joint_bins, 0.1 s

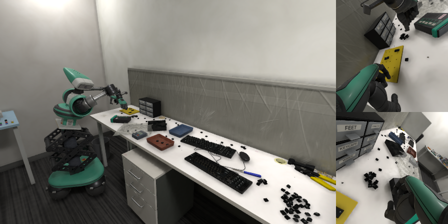R joints 135 14 -117 89 98 -104 149, 554 -91 88, 1 1 -100, 11 -99 0, 10, tips 18 29 106, 18 64 108, 6 43 74, -10 40 66, -21 39 59. L joints 121 70 -99 114 97 -53 -3, 545 197 86, 0 -1 -100, -70 71 0, 27, tips 17 -18 107, 17 -75 108, 6 -43 74, -10 -40 66, -21 -39 59. Torso joints 106. Base. Camera -177 -1873 702, 57 76 -33, 80 -60 -1

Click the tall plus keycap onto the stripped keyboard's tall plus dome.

128 128 128 128 128 128 128 27 128 128 128 128 128 128 128 128 128 128 128 128 128 128 128 128 128 128 128 128 128 128 72 128 128 128 128 128 128 128 128 128 128 128 128 128 128 128 128 130 143 127
